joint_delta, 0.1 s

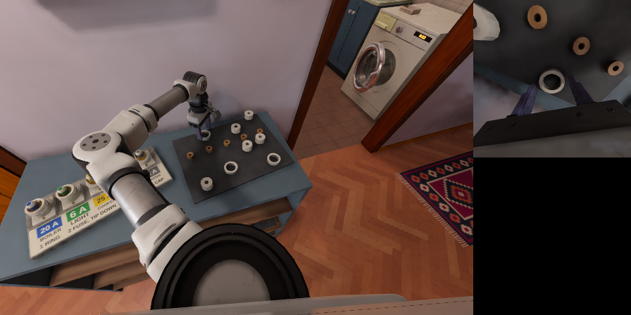R joints -50 88 96 81 91 84 86, 821 98 840, -1 0 -100, -89 45 1, 62. Torso joints 636. Base. Camera 244 -5 1419, 60 -4 -80, -6 -100 0

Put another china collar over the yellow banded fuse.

R501491508497507491501500
